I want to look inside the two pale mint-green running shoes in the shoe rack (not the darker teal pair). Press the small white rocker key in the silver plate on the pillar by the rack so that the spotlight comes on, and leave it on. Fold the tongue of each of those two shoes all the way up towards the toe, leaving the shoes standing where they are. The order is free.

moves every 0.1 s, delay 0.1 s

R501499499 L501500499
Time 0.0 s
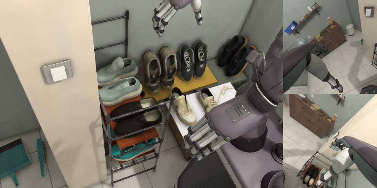C555 R538663422500600500407500464114t515476637i521609641m504609641r487610636l472611618e640655437 L552661331500600500593500537114t515524637i521391641m504391641r487390636l472389618e650648299

Lt508495502i500496499m500499500
Lt538472503i502482494m500491500r500495499l500499500
Lt566435490i503471487m500467495r498482496l497494496
Lt562403466i505460475m500458490r497466489l494487491
Lt519391447i504474482m500454478r495462483l489479483
Lt484419455i502487490m500474484r496472483l489479481
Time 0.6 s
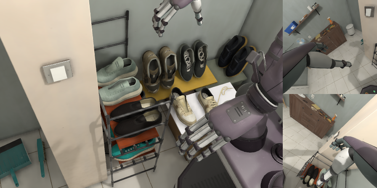C555 R538663422500600500407500463114t515476637i521609641m504609641r487610636l472611618e640655437 L552662331500600500593500537090t582465629i524361628m504360637r486371632l470386616e650648299

Lt473457476i501491491m500486489r498486489l493489490
Lt484488496i501495495r499493493
Lt492502506i502507506m500535522r501512509l500501501
Lt490512514i503520517m501605518r504568526l503533518
Lt482519517i502535525m502632467r508621494l512585507
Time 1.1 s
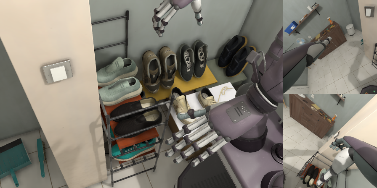C555 R538663422500600500407500463114t515476637i521609641m504609641r487610636l472611618e640655437 L552662331500600500593500537029t565386587i527344614m504339625r482344616l459369602e650648299

Lt474519514i501528518m501595429r508611443l518598464
Lt480514507m501535436r505559423l514564437
Lt489508503i500508504l507518448
Lt497503501m500500492r500498484l502498480
Lt499503501i500502501m500498494r500499496l501498495
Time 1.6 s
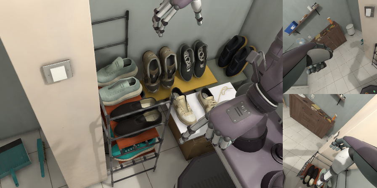C555 R538663422500600500407500463114t515476637i521609641m504609641r487610636l472611618e640655437 L552661331500600500593500537000t536409606i529380639m505470573r491472565l478471562e650648299

Rt508505502i500504499m500501500 Lt499502499m500498495r500499498
Rt538528503i502518494m500509500r500505499l500501500 Ll500500499
Rt566565490i503529487m500533495r498518496l497506496
Rt562597466i505540475m500542490r497534489l494513491
Rt519609447i504526482m500546478r495538483l489521483
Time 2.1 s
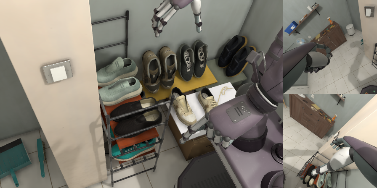C555 R538663422500600500407500463107t554502640i523626635m504622641r487617635l472611618e640655437 L552662331500600500593500537000t534411605i529382640m505468567r491471561l479470557e650648299

Rt484581455i502513490m500526484r496528483l489521481
Rt473543476i501509491m500514489r498514489l493511490
Rt484512496i501505495r499507493
Rt492498506i502493506m500465522r501488509l500499501
Rt490488514i503480517m501395518r504432526l503467518
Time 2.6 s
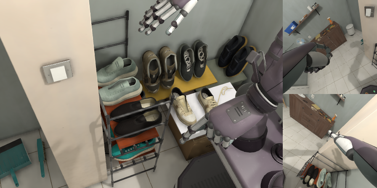C555 R538663422500600500407500463033t566615585i527657612m504668619r482658615l459632602e640655437 L552662331500600500593500537000t534411605i529382640m505468567r491471561l479470556e650648299

Rt482481517i502465525m502368467r508379494l512415507
Rt474481514m502404429r508389443l518402464
Rt478488507i500483510m501465436r505441423l514436437
Rt489494502i500492504l507482448
Rt496497500m500500491r500502484l502502480
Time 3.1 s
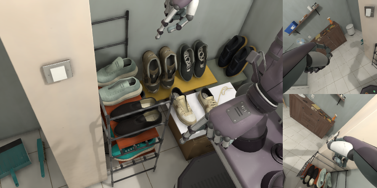C555 R538663422500600500407500464000t538594605i529622638m506529578r491527578l477528578e640655437 L552662331500600500593500537000t534411605i529382640m505468567r491471561l479470556e650648299

Rt500496500m500502494r500501496l501502495
R501502501500501500500m500502495 L498500501501500500500
R501506503499503500500l500500499 L494502503503501501500
R502514507498506499500 L486507507506503502500
R503523510497510498500 L478512511510505503500
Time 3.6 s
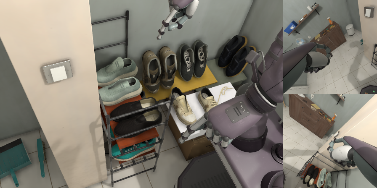C555 R539663422500600500406500465000t535589605i529618640m506532567r491529561l479531557e640655437 L551662331500600501593500536000t534411605i529382640m505468567r491471561l479470556e650648299

R503532515496515498500 L469517515514507504500
R503539518496518498500 L461521518517508504500
R503542520495520497500 L457524520519509505500
R503543520495520497500 L454525521519509505500
R502544520495521497500 L454526521520509506500
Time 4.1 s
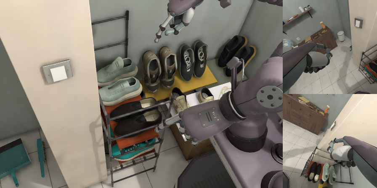C555 R540678429503600493401502486000t535589606i529618640m506532567r491529561l479530556e649657433 L536670340497597522597497526000t534411605i529382640m505468567r491471561l479470556e645648300

R501544519495520497500 L453526522519509506500
R500544519495520497500 L453527522519509506500
R500543520495520497500 L454526522518508505500
R499543520495521497500 L455526522518508505500
R499542520495521497500 L456526522517507505500
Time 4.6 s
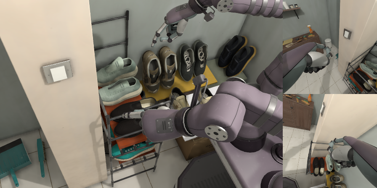C555 R540698437504598483402507518000t535589606i529618640m506532567r491529561l479530556e653657426 L515681352496587549599499511000t534411605i529382640m505468567r491471561l479470556e632650302

R497542520495521497500 L457525522517507505500
R497542520495520497500 L458525522516507504500
R496542520495520497500 L459524521515507504500
R496542520495520498500 L460524521514506504500
R495542520495521498500 L460523521514506504500
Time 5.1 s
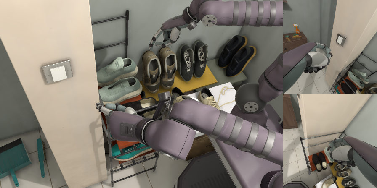C555 R539717446502596474413514547000t535589606i529618640m506532567r491529561l479530556e649653420 L496692364499572570600503499000t534411605i529382640m505468567r491471561l479470556e612657302

R494542521495521497500 L461523522514506504500
R493541521495521497500 L462523522513506504500
R493542522495520497500 L462523522513506504500
R493541522495520497500 L463522521513505503500
R492541523495521497500 L464521520513505503500
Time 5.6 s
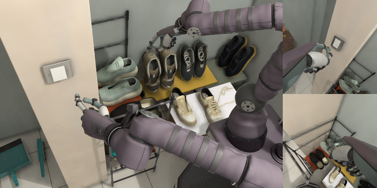C555 R535737455496594465433523571000t535589606i529618640m506532567r491529561l479530556e635649418 L479702375503557582599509490000t534411605i529382640m505468567r491471561l479470556e591672302

R491541523495521497500 L471517517511504503500
R491541524495521497500 L479513512508503502500
R490541525495520498500 L489507506
R490540526496520498500
R490540526496521497500
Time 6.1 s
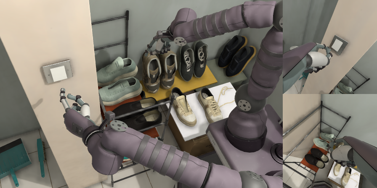C555 R530756466489591460460533586000t535589606i529618640m506532567r491529561l479530556e615648424 L466709383507544589598513486000t534411605i529382640m505468567r491471561l479470556e576690306

R489540526495521497500
R488541527495521497500
R488541528495521498500
R489541529495521498500
R488540530495521498500
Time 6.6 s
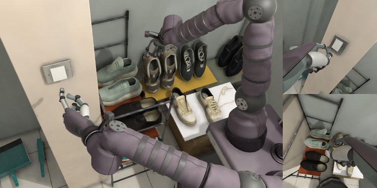C555 R525773477481588457488541590000t535589606i529618640m506532567r491529561l479530556e599654439 L466709383507544590598513486000t534411605i529382640m505468567r491471561l479470556e576690307

R487540531495521497500
R488541532495521497500
R487543529496519497500
R487544525496518497500
R486544518497515498500e473536526
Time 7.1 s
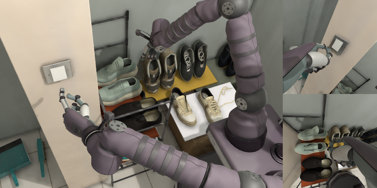C555 R518794493470586458521549584000t535589606i529618640m506532567r491529561l479530556e585667455 L466709383507544590598513486000t534411605i529382640m505468567r491471561l479470556e576690306

R486542512497513499500
R487540505498510499500
R488537500499508499500
R488535498499506499500
R489533497499505500500
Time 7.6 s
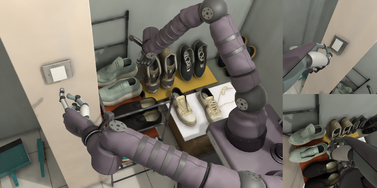C555 R512813498464584460538552576000t535589606i529618640m506532567r491529561l479530556e574682465 L466709383507544590598513486000t534411605i529382640m505468567r491471561l479470556e576690306

R490528497499504500500
R493521497500503500500e487519504
R496513498500502500500
hold
hold
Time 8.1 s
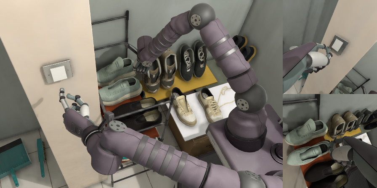C555 R507825497463584461543553573000t535589606i529618640m506532567r491529561l479530556e567691467 L466709383507544590598513486000t534411605i529382640m505468567r491471561l479470556e576690306

hold
hold
L501499500
R501498499
R501497499
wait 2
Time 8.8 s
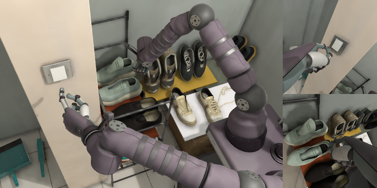C555 R507826497462584461543553573000t535589606i529618640m506532567r491529561l479530556e567692467 L466709383507544590598513486000t534411605i529382640m505468567r491471561l479470556e576690307

hold
R500502499 L501497504
R499506498 L500496508
R496514496500501501500 L498494515
R494519494 L497493517
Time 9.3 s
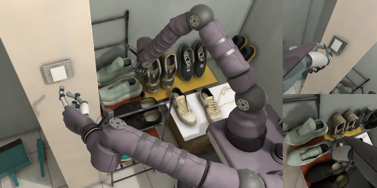C555 R507827497462584461543553573000t535589606i529618640m506532567r491529561l479530556e566692467 L466708385507544590598513486000t534411605i529382640m505468567r491471561l479470556e576690308

R493524492499501502500 L497494517
R492524493499501502500 L497497514
R493524493500501503500 L497497512
R493521494500501503500 L497499511
R495518495499501504500 L498499512
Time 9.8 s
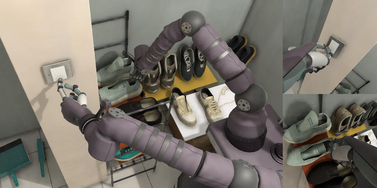C555 R503838494459583461543555572000t535589606i529618640m506532567r491529561l479530556e560700467 L463707391506544590598513487000t534411605i529385641m505468567r491471561l479470556e574693315

R496514497498501505500 L499500513
R497511498498501506500 L501500510i502495498
R497508498498501506500
R496505498497500507500 L505502505i504492497
R496501499497500508500 L508502501
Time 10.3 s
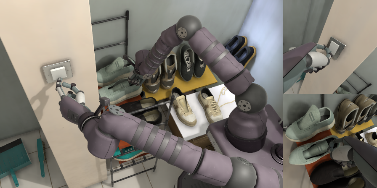C555 R500844492452578459539560570000t535589606i529618640m506532567r491529561l479530556e557705466 L462706392504543590598514489000t534411605i527390642m505468567r491471561l479470556e574694318

R497495499498500507500 L512501491i504490497
R498489498498500506500 L515500479i504490497
R498482497499500505500 L518498465500502500500i503492497
R497478497499500504500 L520498457i499500500
R494474495499500503500 L521498456i498504501
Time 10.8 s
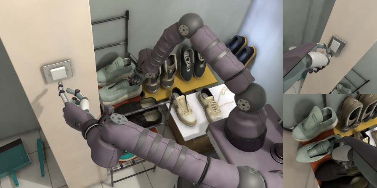C555 R498840492445572457533566568000t535589606i529618640m506532567r491529561l479530556e559704468 L466707385506543590598514487000t534411605i532377638m505468567r491471561l479470556e576690309

R490472494499500503500e514485505 L520499456i498505502
R485471493 L518499461
R481470491499500502500 L516499465
R476470489 L513499475
R473471487 L509499483
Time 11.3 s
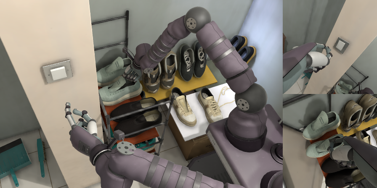C555 R491828489442569456531568567000t535589606i529618640m506532567r491529561l479530556e564696468 L473707367506543590598514487000t534411605i530382640m505468567r491471561l479470556e584684293

R471475486 L506499491
R471479486
R473484487
R477488488
R482493491e495506499
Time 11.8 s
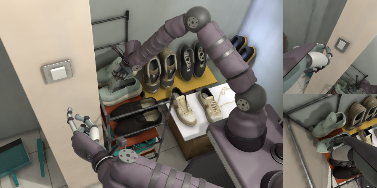C555 R478818484442569456530568567000t535589606i529618640m506532567r491529561l479530556e564694466 L475707364507544590598513486000t534411605i530382640m505468567r491471561l479470556e586683290

R486495493
R490497495
R493497496
hold
hold
